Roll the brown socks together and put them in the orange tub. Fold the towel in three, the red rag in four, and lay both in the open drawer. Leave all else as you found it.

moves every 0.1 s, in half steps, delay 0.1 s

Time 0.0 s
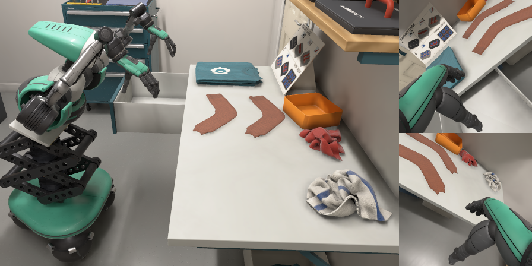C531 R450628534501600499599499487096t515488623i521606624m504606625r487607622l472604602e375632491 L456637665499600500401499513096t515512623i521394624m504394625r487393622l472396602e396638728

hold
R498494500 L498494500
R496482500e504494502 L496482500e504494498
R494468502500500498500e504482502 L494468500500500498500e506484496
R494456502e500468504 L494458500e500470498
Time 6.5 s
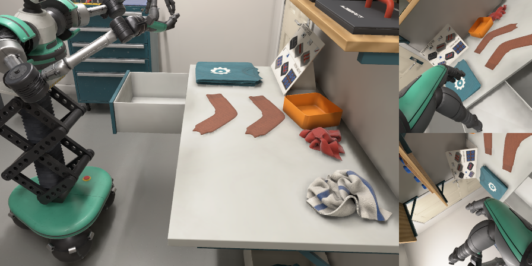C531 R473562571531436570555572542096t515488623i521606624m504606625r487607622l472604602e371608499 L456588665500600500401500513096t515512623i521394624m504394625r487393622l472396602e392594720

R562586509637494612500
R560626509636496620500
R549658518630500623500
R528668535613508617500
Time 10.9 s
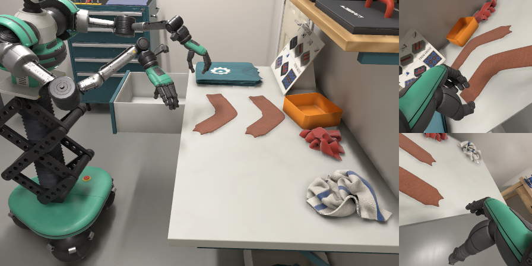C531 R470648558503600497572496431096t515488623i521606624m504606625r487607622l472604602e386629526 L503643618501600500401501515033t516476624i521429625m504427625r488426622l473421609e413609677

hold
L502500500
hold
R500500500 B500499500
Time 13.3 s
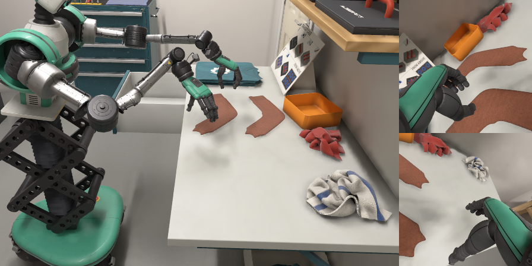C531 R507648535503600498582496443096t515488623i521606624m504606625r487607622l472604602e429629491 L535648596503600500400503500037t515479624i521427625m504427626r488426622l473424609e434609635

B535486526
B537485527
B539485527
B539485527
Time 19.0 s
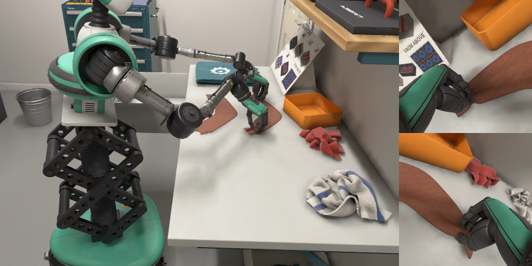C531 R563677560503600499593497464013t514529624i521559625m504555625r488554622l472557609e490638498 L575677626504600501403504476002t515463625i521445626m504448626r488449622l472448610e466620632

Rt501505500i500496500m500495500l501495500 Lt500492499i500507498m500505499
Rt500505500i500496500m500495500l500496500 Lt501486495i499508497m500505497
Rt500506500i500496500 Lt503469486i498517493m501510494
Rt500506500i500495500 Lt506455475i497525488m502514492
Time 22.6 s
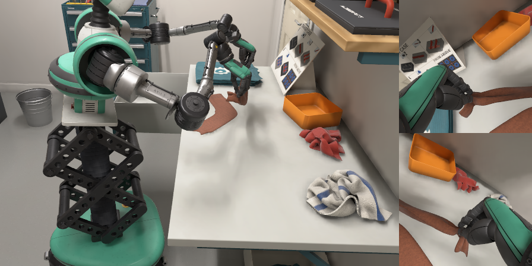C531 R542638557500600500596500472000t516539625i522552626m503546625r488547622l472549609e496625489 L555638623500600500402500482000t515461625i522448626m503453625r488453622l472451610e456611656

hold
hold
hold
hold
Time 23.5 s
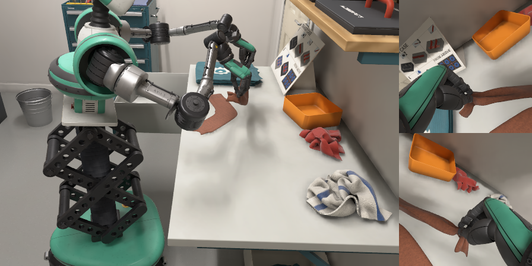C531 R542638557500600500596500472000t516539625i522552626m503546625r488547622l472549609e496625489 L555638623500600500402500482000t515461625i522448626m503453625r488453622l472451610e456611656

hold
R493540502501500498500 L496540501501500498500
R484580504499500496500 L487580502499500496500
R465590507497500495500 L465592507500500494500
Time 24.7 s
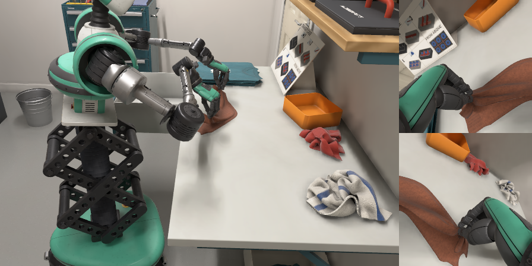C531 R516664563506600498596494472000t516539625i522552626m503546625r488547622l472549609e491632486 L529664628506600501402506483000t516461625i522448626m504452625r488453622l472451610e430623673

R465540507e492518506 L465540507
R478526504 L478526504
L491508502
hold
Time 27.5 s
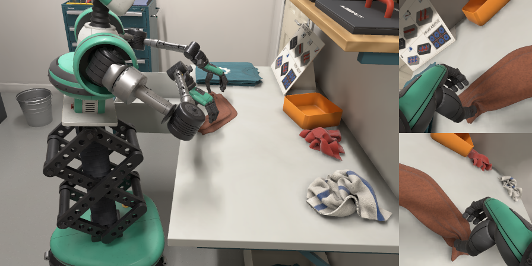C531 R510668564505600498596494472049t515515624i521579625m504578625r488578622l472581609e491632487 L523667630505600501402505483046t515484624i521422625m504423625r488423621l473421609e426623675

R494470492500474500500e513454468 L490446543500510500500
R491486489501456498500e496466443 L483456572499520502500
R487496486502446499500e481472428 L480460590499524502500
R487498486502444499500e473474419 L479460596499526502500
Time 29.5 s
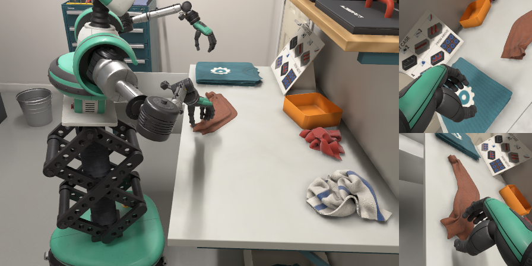C531 R503668555505600507558491581049t515515624i521579625m504579625r488579622l472581609e474609448 L509638690500600500407500538045t515484624i521423625m504423625r488423621l472420609e408606684

R500536500
R500528500e505504506
R500518500
hold
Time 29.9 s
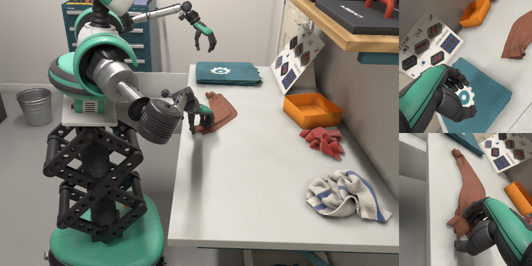C531 R503677555505600507557491582049t515514624i521579625m504579625r488579622l472581609e475612449 L509638690500600500407500538045t515484624i521423625m504423625r488423621l472420609e408606684

Rt500501500 L500500500
hold
Rt500503500i500497500m500497500r500497500l500498500
Rt500505500i500495500m500495500r500495500l500495500
Ri500495500
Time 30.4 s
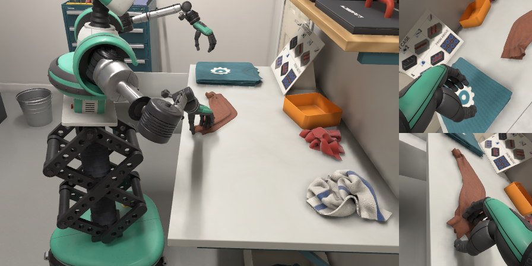C531 R503677555505600507557491582048t515515624i521578626m504577625r488578622l472580609e475612449 L509638690500600500407500538045t515484624i521423625m504423625r488423621l472420609e408606684

Ri500495500m500495500r500495500l500495500
Rt500505500i500495500m500495500r500495500l500495500
Rt500505500i500495500m500495500r500495500l500495500
Rt500505500i500494500m500495500r500495500l500495500
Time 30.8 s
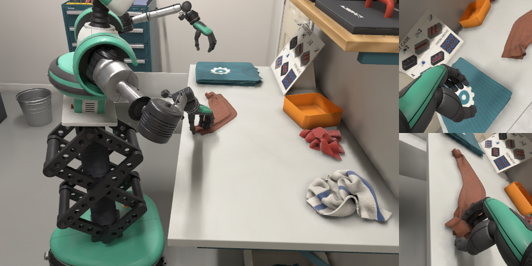C531 R503677555505600507557491582040t515517624i521572626m504572625r488572622l472574609e475612449 L509638690500600500407500538045t515484624i521423625m504423625r488423621l472420609e408606684

Rt500506500i500494500m500495500r500495500l500495500
Rt500506500i500494500m500495500r500495500l500495500
Rt500506500i500494500m500495500r500495500l500495500
Rt500506500i500494500m500495500r500495500l500495500
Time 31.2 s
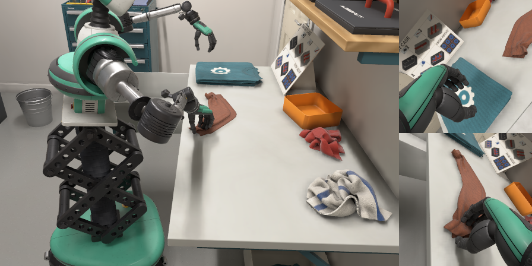C531 R503677555505600507557491582031t515521625i521566626m504566625r488566622l472568609e475612449 L509638690500600500407500538045t515484624i521423625m504423625r488423621l472420609e408606684

Rt500507500i500494500m500495500r500495500l500494500
Rt500507500i500493500m500495500r500495500l500494500
Rt500507499i500493499m500495500r500495500l500494500
Rt500507499i500492499m500495500r500495500l501494500
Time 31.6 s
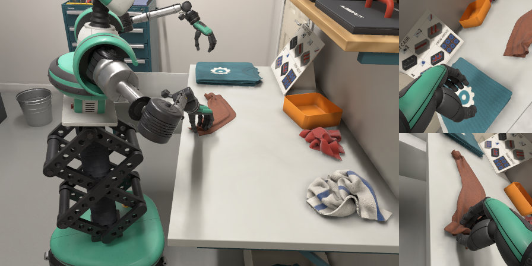C531 R503677556505600507557491582016t515528625i521559626m504559625r488559622l472560609e475612449 L509638690500600500407500538045t515484624i521423625m504423625r488423621l472420609e408606684

Rt500506499i500493499m500495500r500495500l501494500
Rt500505500i500494500m500495500r500494500l500494500
Rt500504500i500494499m500495500r500494500l500494500
Rt500505500i500494498m500495500r500494500l500495500
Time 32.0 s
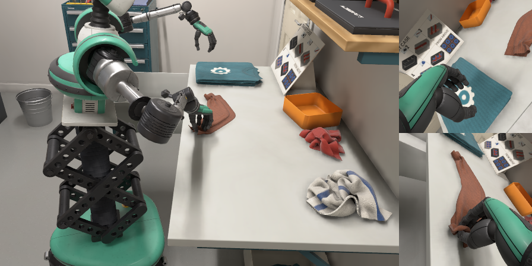C531 R503677556506600508557491582005t515534624i521552626m504554625r488553622l472553609e475612449 L509638690500600500407500538045t515484624i521423625m504423625r488423621l472420609e408606684

R499504498t500506500m500495500r500495500
Rt500503500i500496499m500494500
Rt501512496i499495498m500497498
Rt503530488i498485494m501492496
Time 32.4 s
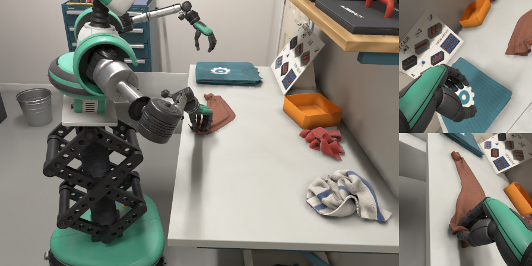C531 R503677556506600508557491582002t515533626i522550626m504550626r488547622l472549609e475612449 L509638690500600500407500538045t515484624i521423625m504423625r488423621l472420609e408606684

Rt506544477i497477488m501488493
Rt507546474i497474487m501487493
hold
hold
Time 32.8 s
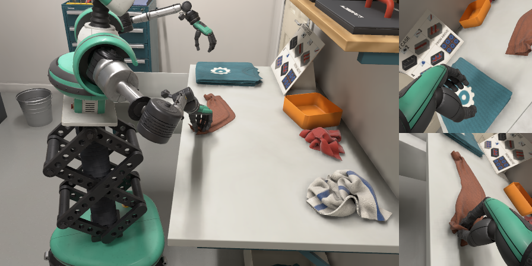C531 R503677555506600507557491582000t516535625i521550625m507551625r488547622l472549609e475612449 L509638690500600500407500538045t515484624i521423625m504423625r488423621l472420609e408606684

hold
R502498501497500503500
R508472509489500509500
R515444519479498515500
R522430531472496519500
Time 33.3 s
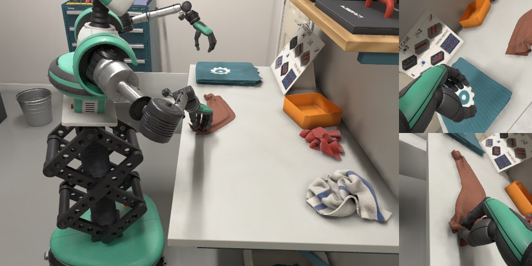C531 R503676555504600506557493582000t515535625i521549625m506551626r488547622l472549609e477611451 L509638690500600500407500538045t515484624i521423625m504423625r488423621l472420609e408606684

R524436538471496521500
R530450546472496519500
R536464550472498519500
R536486554472498519500
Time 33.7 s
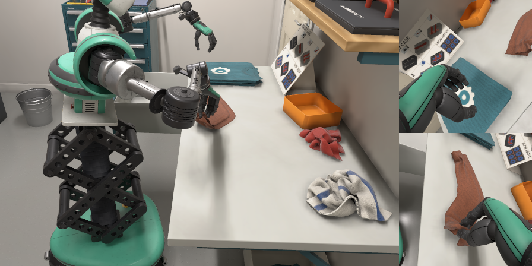C531 R508662563490598485555519582000t515535625i521549625m506551626r488547622l472549609e490608465 L509638690500600500407500538045t515484624i521423625m504423625r488423621l472420609e408606684

R534506556472496519500e548492609
R529528550472496517500e536498606
R525540543472498517500
R522554533472498517500
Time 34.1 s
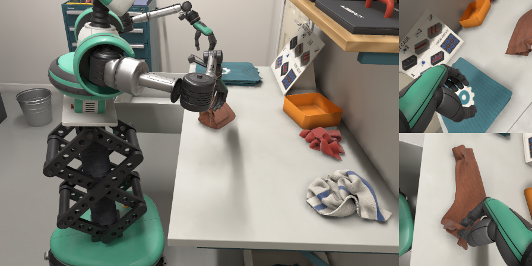C531 R515662573477591465549542576000t515535625i521549625m506551626r488547622l472549609e500607487 L509638690500600500407500538045t515484624i521423625m504423625r488423621l472420609e408606684

R518556526473498515500
R510540515483498510500
hold
hold
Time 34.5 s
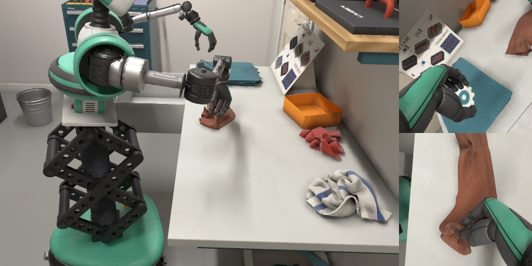C531 R518672578468580449542560568000t516536625i521549625m506550626r488547622l472549609e502610504 L509638690500600500407500538045t515484624i521423625m504423625r488423621l472420609e408606684

hold
hold
hold
hold
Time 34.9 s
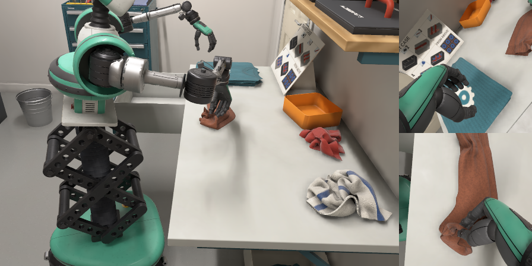C531 R518672578468580449542560568000t516536625i521549625m506550626r488547622l472549609e502610504 L509638690500600500407500538045t515484624i521423625m504423625r488423621l472420609e408606684

hold
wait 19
Rt505541478i497479489m499489494r499502500l499502500
Rt502520491i499500499m498504498r499512501l497510502
R500498500t499490500i500520501m498521501r498531502l498527501
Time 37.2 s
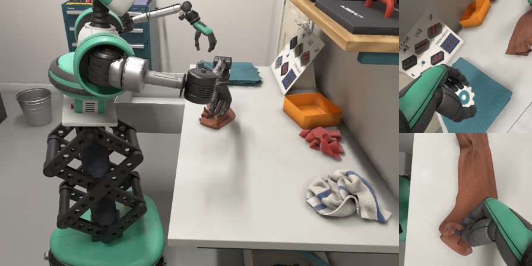C531 R518672578468580449542560568000t516536625i521550625m507551626r488547622l472549609e502610504 L509638690500600500407500538045t515484624i521423625m504423625r488423621l472420609e408606684

Rt499476500i499526500m498524500r500531501l501529500
Rt499470500i500528498m498521499r501518499
Rt500481500i500517499m499514499r501508498l502510498
Rt500494500i500507500r501503498l501505499
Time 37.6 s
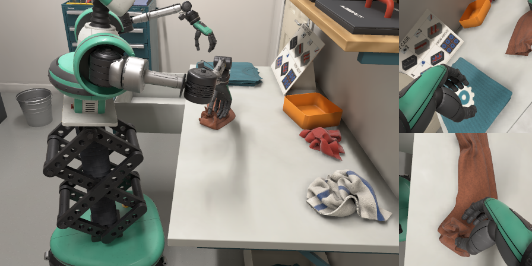C531 R518672578468580449542560568047t515515624i521578625m504575625r487577623l472579610e502610504 L509638690500600500407500538045t515484624i521423625m504423625r488423621l472420609e408606684

Rr500503499
Rt500501500m500502501
R501498498m500502501
R499486498506502495500
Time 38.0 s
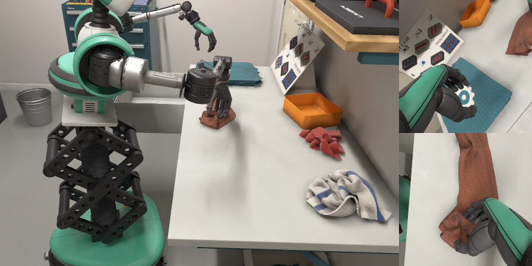C531 R518672578468580449542560568052t515513624i521580626m504580625r487580622l472583609e502610504 L509638690500600500407500538045t515484624i521423625m504423625r488423621l472420609e408606684

R497464495520504487500
R495452490533506480500
R490458476538506476500i500499499m500499499
R486474463541504472500
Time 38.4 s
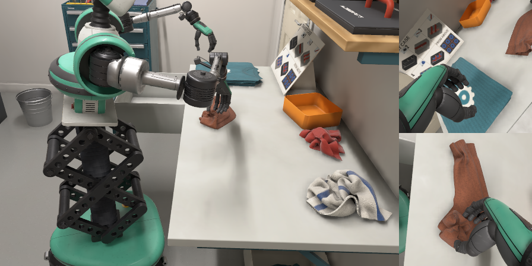C531 R518665577476590464550544575053t515513624i521581626m504581626r487581622l472583609e502608495 L509638690500600500407500538045t515484624i521423625m504423625r488423621l472420609e408606684

R481490451541502472500m500499500e457502375
R477504450541500474500e445504380
R478518454538500476500
R483532466533500478500
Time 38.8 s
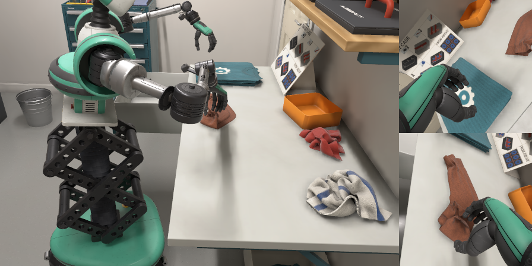C531 R515664569495600492556510582052t515513624i521580625m504580625r487581622l472583609e493609470 L509638690500600500407500538045t515484624i521423625m504423625r488423621l472420609e408606684

R490548485523500484500
R497556497513500491500
R501550502
R502534501502500499500
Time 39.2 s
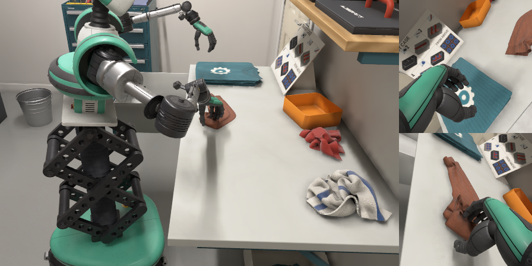C531 R513674566505600507556492583052t515513624i521580625m504580625r487581622l472583609e485613459 L509638690500600500407500538045t515484624i521423625m504423625r488423621l472420609e408606684

R500516500
Ri500501501m500502500
Ri500502501
Rm500502501
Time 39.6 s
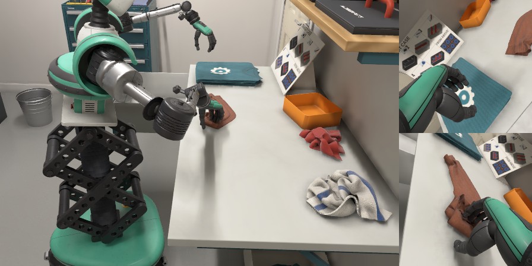C531 R514676566506599508555490583052t515513624i521580625m504580624r487581622l472583609e484615459 L509638690500600500407500538045t515484624i521423625m504423625r488423621l472420609e408606684

R500508500
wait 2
Rt500505500i500495500m500496501r500495500l500496500
hold
Rt500505500i500495500m500496500r500495500l500496500
Rt500504500i500495500m500495500r500495500l500496500
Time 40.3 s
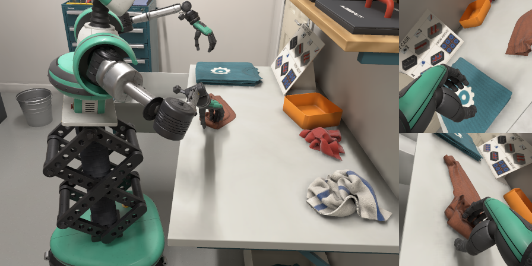C531 R514676567506599509555489583045t515517624i521577625m504577625r487577622l472580609e484615459 L509638690500600500407500538045t515484624i521423625m504423625r488423621l472420609e408606684

Rt500504500i500495500m500495500r500495500l500496500
Rt500504500i500495500r500495500l500496500
Rt500504500i500495500m500496500r500495500l500496500
Rt500504500i500495500m500496500r500495500l500495500
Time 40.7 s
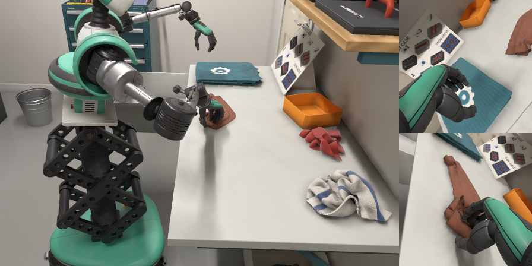C531 R514676567506599509555489583037t515521624i521573625m504573625r487571622l472575609e484615459 L509638690500600500407500538045t515484624i521423625m504423625r488423621l472420609e408606684

Rt500504500i500495500m500496500r500495500l500495500
Rt500504500i500494500m500496501r500495500l500495500
Rt500504500i500494500m500496501r500495500l500495500
Rt500504500i500494500m500496501r500495500l500495500
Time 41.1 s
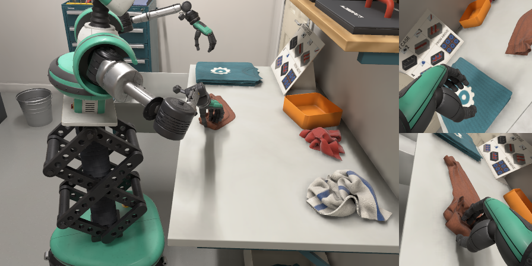C531 R514676567506599509555489583030t515525624i521570626m504570625r487566622l472570609e484615459 L509638690500600500407500538045t515484624i521423625m504423625r488423621l472420609e408606684

Rt500504500i500493499m500495500r500494500l500495500
Rt500504500i500493499m500495500r500494500l500494500
Rt500504500i500493499m500495500r500494500l500494500
Rt500504500i500495500m500496501r500494500l500494500
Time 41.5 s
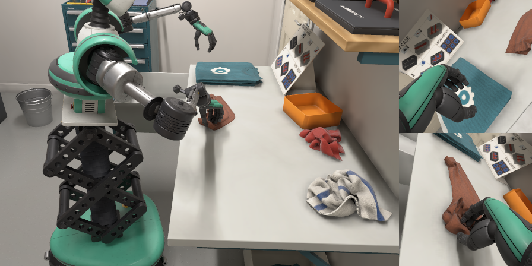C531 R514676567506599509555489583018t515530624i521564625m504563625r487559622l472562609e484615459 L509638690500600500407500538045t515484624i521423625m504423625r488423621l472420609e408606684

Rt500504500i500495500m500496501r500494500l501494500
Rt500505500i500495500m500496501r500494499l501494500
Rt500505500i500494500m500495500r500493499l500494500
Rt500505500i500494500m500495500r500494499l500494500
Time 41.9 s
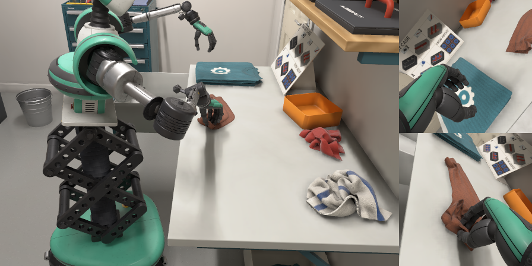C531 R514676567506599509555489583010t515534625i521559626m504558625r487552622l473555610e484615459 L509638690500600500407500538045t515484624i521423625m504423625r488423621l472420609e408606684

Rt500506499i500493499m500495500l500495500
Rt500507499i500499499m500496500
Rt500507499m500495500
Rt500509497i500494498m500499499r501501500l500501500
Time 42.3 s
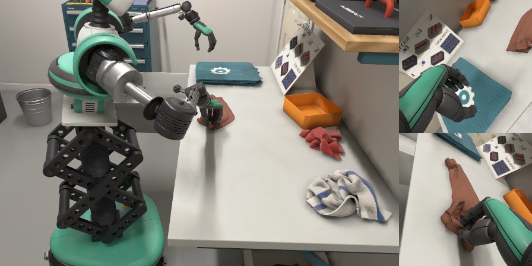C531 R514676567506599509555489583004t515536625i521557626m504554625r487548621l472549610e484615459 L509638690500600500407500538045t515484624i521423625m504423625r488423621l472420609e408606684

Rt502525490i499484495m501495497
Rt505538479i498476490m501490495r501500500
Rt506543474i498474487m501488494r500499500
Ri498474487
hold
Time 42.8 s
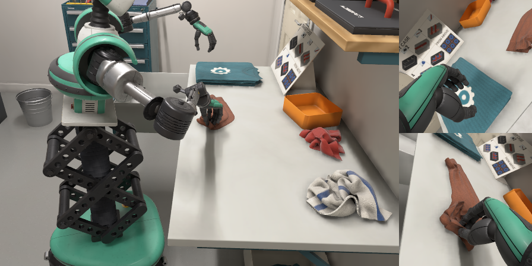C531 R514676567506599508555489583001t516539625i522555626m504554625r488549622l472550610e484615459 L509638690500600500407500538045t515484624i521423625m504423625r488423621l472420609e408606684

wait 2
Rt506543474i498473487m500487494r500498500l500499500
R502498501492500506500
R509468511482496513500
R518442524472490517500t507544474i498473487
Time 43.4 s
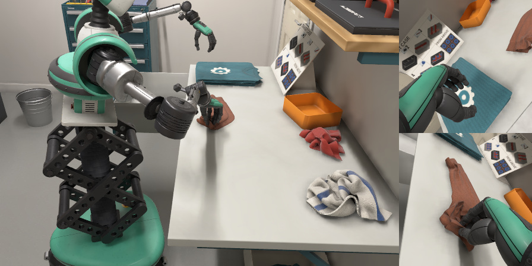C531 R514675567504600505555493583000t515539624i521555626m501553625r487547622l472550610e485615460 L509638690500600500407500538045t515484624i521423625m504423625r488423621l472420609e408606684

R524430534470488518500m504487494
R527438543470488518500i498472486e556460587
R531452551470488518500t507545473
R532470555468488516500
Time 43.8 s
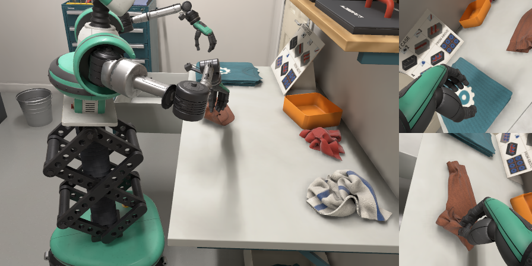C531 R519662574491598485548518586000t515538625i521554626m506553625r487547622l472549610e495608473 L509638690500600500407500538045t515484624i521423625m504423625r488423621l472420609e408606684

R528494560468490516500
R525516559469490514500
R520532554471490515500
R516544544471490513500
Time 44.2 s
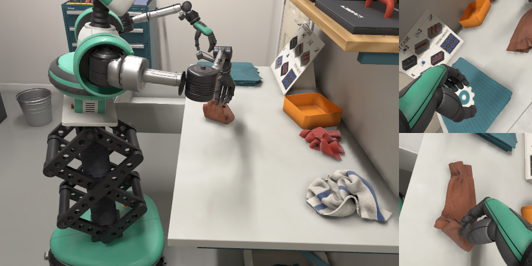C531 R524662585482591462538542582000t516538625i521553626m506553625r487547622l472549610e502605498 L509638690500600500407500538045t515484624i521423625m504423625r488423621l472420609e408606684

R513556535469490512500
R510552524474490509500
R505530512486494504500
hold
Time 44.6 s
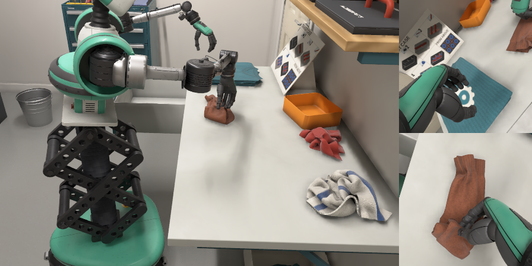C531 R526671591478580444528560575000t516538625i521553626m506553625r487547622l472549610e501608520 L509638690500600500407500538045t515484624i521423625m504423625r488423621l472420609e408606684

hold
hold
hold
hold
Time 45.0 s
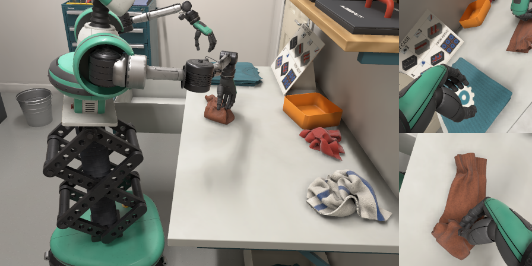C531 R526671590478580444528560575000t516538625i521553626m506553625r487547622l472549610e500608522 L509638690500600500407500538045t515484624i521423625m504423625r488423621l472420609e408606684

R500498500t506545473i498474487
R500496500t504533483i499484493m499495497r499507501l498506501
R500494500t500505496i500507499m498512500r499517501l498520502
R501488498502502499500t499479500i500520500m498525500r499527501l499528500
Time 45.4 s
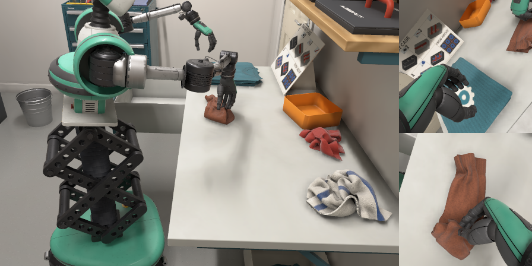C531 R526671591479580444529560575001t516538625i521554626m506554625r487550622l471552610e501608521 L509638690500600500407500538045t515484624i521423625m504423625r488423621l472420609e408606684

R499468496517508492500t499471500i501525499m499524500r500526500
R498448491531516486500t500470501i500523499m499518500r501517499e514478415
R495450476541516481500t500487499i500511499m500507500r501509499l502508499
R488464461545512480500t500498500i500503500r501504499
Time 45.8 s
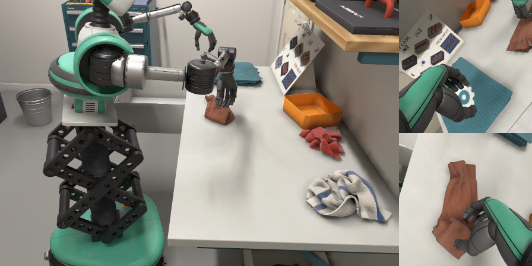C531 R526664590481589458538546580053t515512624i521580625m504580625r487578622l471578610e502606513 L509638690500600500407500538045t515484624i521423625m504423625r488423621l472420609e408606684

R480486446545506480500
R477500441546502478500
R480518446543500479500t500501500
R483532458536500483500
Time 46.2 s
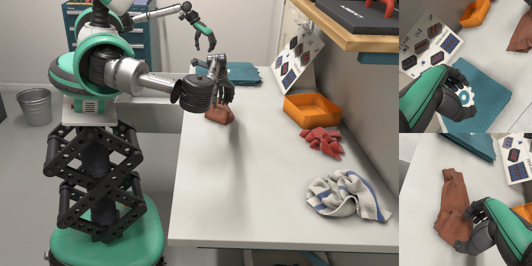C531 R524662582493599486545516588053t515513625i521581625m504581625r488581622l472582610e499607484 L509638690500600500407500538045t515484624i521423625m504423625r488423621l472420609e408606684

R490550478526500489500
R495562494517500492500
R499560502509500496500
R501546502
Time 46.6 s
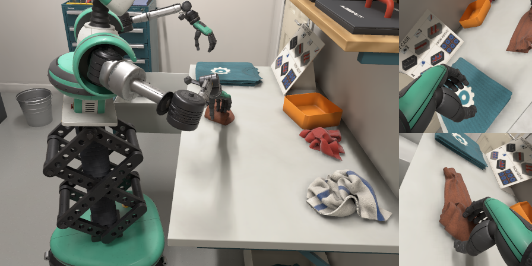C531 R522673577504600507545492589053t515513624i521581625m504581625r488581622l472583610e492614470 L509638690500600500407500538045t515484624i521423625m504423625r488423621l472420609e408606684

R500524500
R499512498
hold
Rm500501501
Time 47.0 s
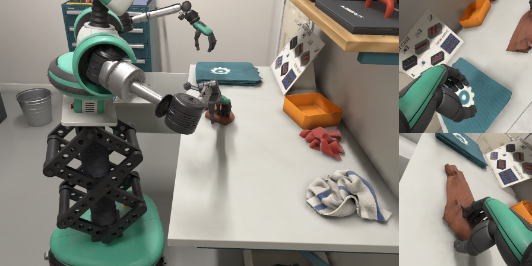C531 R522676578505599509545490589052t515513624i521580625m504580625r488581622l472583610e491617470 L509638690500600500407500538045t515484624i521423625m504423625r488423621l472420609e408606684

Rt500503500i500497500m500498501r500497500l500499500
Rt500505500i500495500m500496501r500495500l500497500
Rt500505500r500495500l500497500
Rt500505500i500495500m500496500r500495500l500497500
R499510498t500504500i500495500m500495500r500495500l500497500
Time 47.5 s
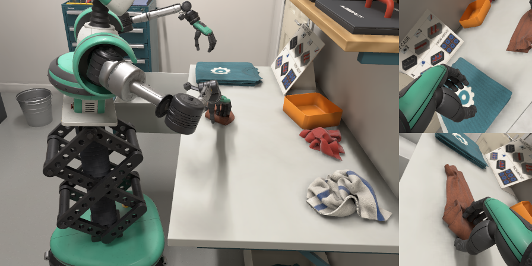C531 R522676578505599509545490589046t515517624i521578625m504578625r488577622l472580610e491617470 L509638690500600500407500538045t515484624i521423625m504423625r488423621l472420609e408606684

Rt500504500r500495500l500497500
Rt500504500i500495500m500496501r500495500l500497500
Rt500504500i500495500m500496501r500495500l500497500
Rt500504500m500496500r500495500l500496500
